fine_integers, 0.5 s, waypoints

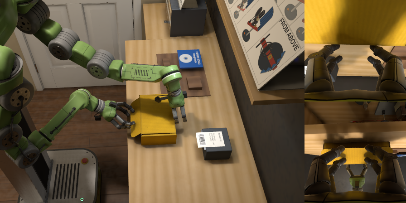R 452 -28 53, 79 0 -61, 0 100 0, 49, tips 18 -33 146, 18 32 146, -18 33 147, -18 -33 147. L 681 -23 72, 22 0 -98, 0 100 0, 73, tips 18 43 147, 18 -46 147, -18 -43 147, -18 43 147. Base. Camera 485 -934 1249, 5 64 -77, 100 -7 1
45212,-2777,5325,48,22246,32,4919,1816,-3271,14635,1842,3248,14619,-1842,3267,14677,-1842,-3283,14676,68145,-2257,7237,33,29208,-14,7280,1849,4281,14659,1842,-4598,14692,-1842,-4291,14662,-1842,4255,14652,0,0,0

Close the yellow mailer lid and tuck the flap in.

45143,-2799,4764,24,22181,-20,5017,1834,-3294,14651,1842,3305,14675,-1842,3276,14671,-1842,-3293,14669,68094,-2223,6933,31,29157,-16,7053,1850,4344,14658,1842,-4354,14647,-1842,-4324,14664,-1842,4334,14641,5,7,4
